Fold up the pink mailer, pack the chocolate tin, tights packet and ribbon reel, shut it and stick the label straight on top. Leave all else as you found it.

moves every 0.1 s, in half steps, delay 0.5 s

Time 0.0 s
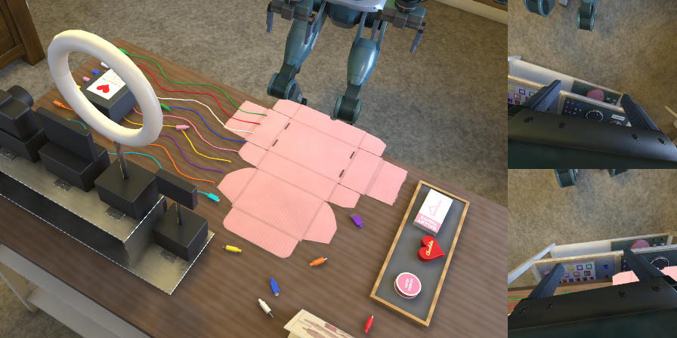C553 R539727548500600500592500462110e490683606 L616725541500600501592500462110e689680555

hold
B503501500
B510505499
B519510498
B529515497
B539519496
B547523495
B553527495
B558529495
B561530494
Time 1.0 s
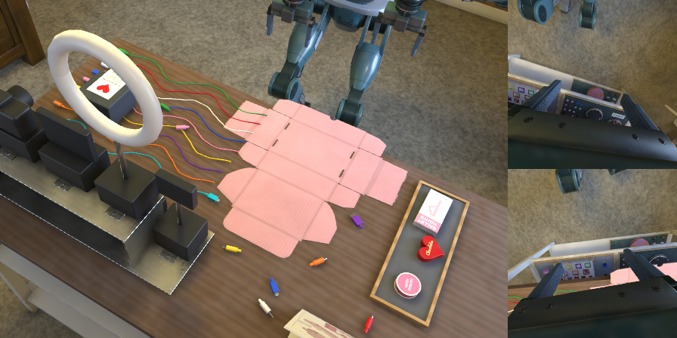C553 R539727543500600499592500461110e491683602 L616724535500600501592500461110e689680551

B563531493
B562531493
B561531494
B557529495
B552526495
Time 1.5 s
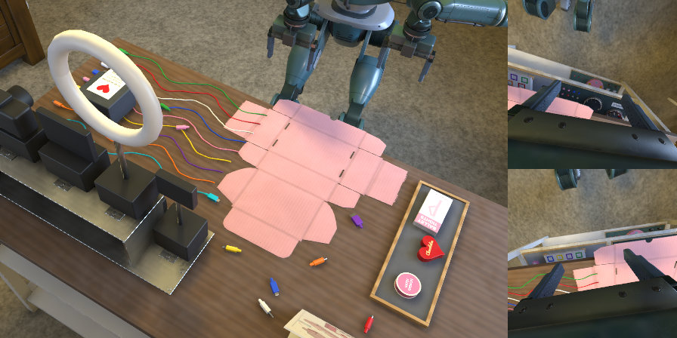C553 R539727515500600500591500460110e491683576 L616724505500600501592500460110e689680522

B546522495
B538519496
B529515497
B520510498
B510505499
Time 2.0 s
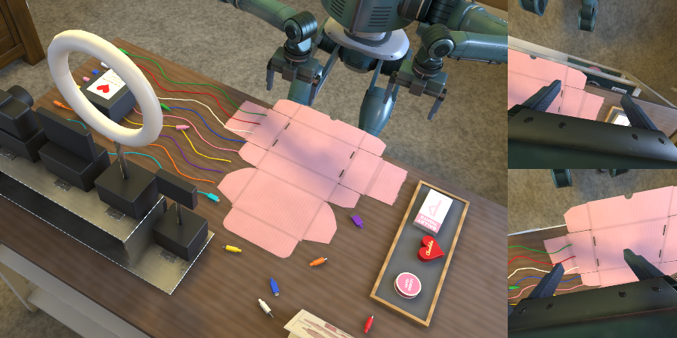C553 R538727481500600500591500458110e492683543 L615725470500600501591500458110e688680485

hold
hold
hold
hold
hold
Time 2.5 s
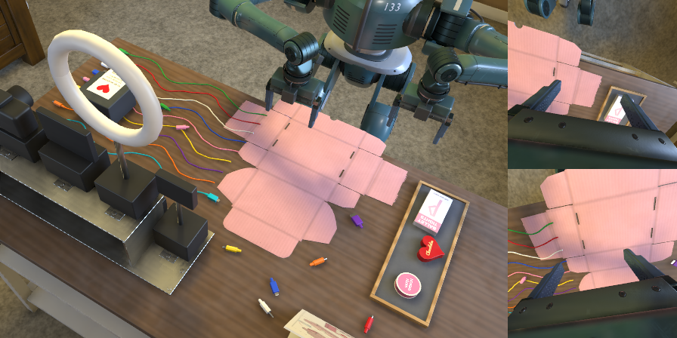C553 R537727463500600500590500456110e492683524 L614725451500600501590500457110e687680463

hold
R469514505500502500460 L475516471500502500460
R439526507500504500460 L452530440500504500460
R419536509500504500460 L438540427500504500460
R423534510500502500460 L438540427498504500460
R424532512500502500460 L440540427498504500460e432504475
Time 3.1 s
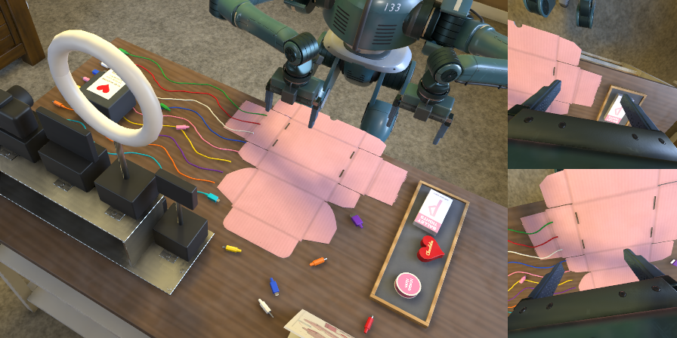C553 R537727464500600500590500456110e492683523 L614725451500600501590500457110e687680462

R424532510502504500460 L440538425498504502460
R424532510502504500460 L441536427498504502460
R435528509500504500460 L447534436498502500460
R455518505500502500460 L462522458498502500460
R480508502500500502460 L482510480498502502460
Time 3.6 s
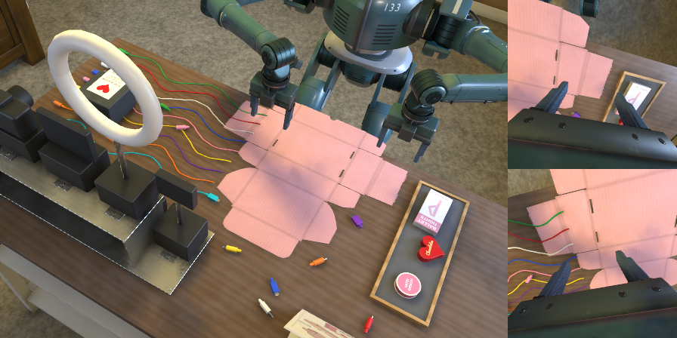C553 R521734465500600499589500454074e483688532 L601733436501600501589500454077e671682455

R494502501500500502466 L495504491498500502464
L498502498
R500500500 L500500500500500500500
hold
hold
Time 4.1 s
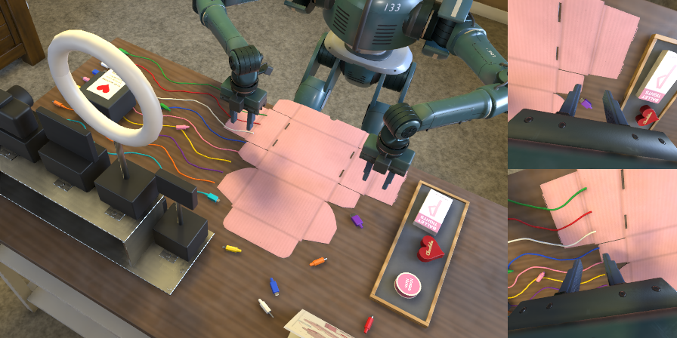C553 R505741467501600500588500452029e479691538 L589741422501600500588500452032e658685451

R492510485 L493516489
R483526472 L488534479500502500500
R486552476 L490560481
R495570491 L497572492
R500564500 L498564500
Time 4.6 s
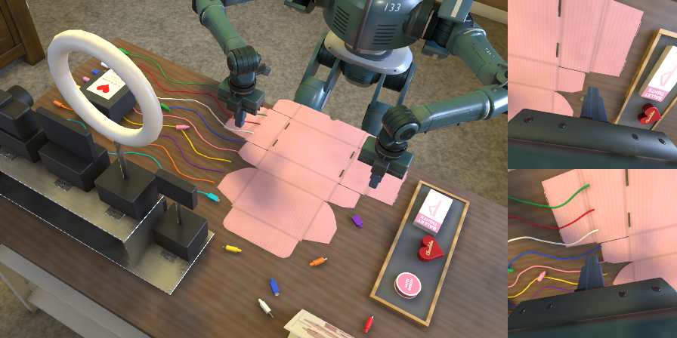C553 R505741467500600500588500452000e479691538 L589741421500600500588500452000e658685451

R502546500 L498546502
R502528498 L498530502
R502520498 L498520502
R500512500 L498510500
hold
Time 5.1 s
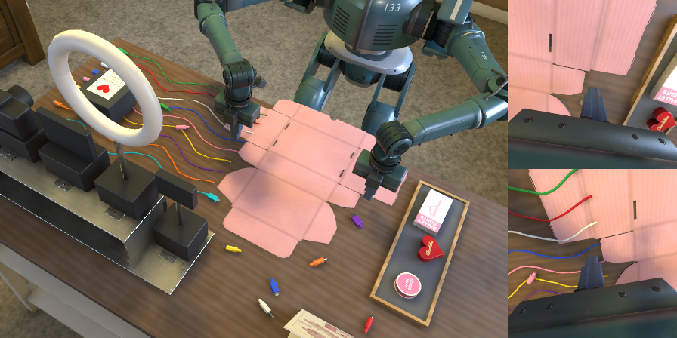C553 R503752464500600500588500452000e480697535 L587754418500600500587500451000e654692450

hold
R509506495 L491504505
R515504492 L483504508
R517502492 L481504510
L485502508
